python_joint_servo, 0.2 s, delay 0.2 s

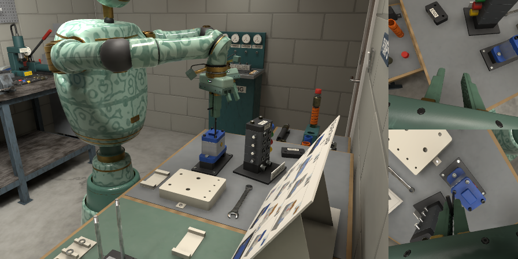R joints 103 22 -92 75 132 -112 27, 555 -116 201, 0 0 -100, -89 46 0, 5. L joints 106 55 -106 119 -127 60 24, 516 173 176, 48 -32 -82, -54 -84 0, 30. Torso joints 349. Base. Camera 908 -999 506, -41 84 -35, 90 43 0
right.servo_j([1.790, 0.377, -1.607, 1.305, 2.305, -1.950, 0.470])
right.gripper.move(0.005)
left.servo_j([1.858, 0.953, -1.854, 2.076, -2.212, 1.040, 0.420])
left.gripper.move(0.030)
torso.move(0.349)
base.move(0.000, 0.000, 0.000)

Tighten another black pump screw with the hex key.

right.servo_j([1.678, 0.367, -1.420, 1.297, 2.254, -2.124, -0.352])
right.gripper.move(0.000)
base.move(0.000, 0.000, 0.001)
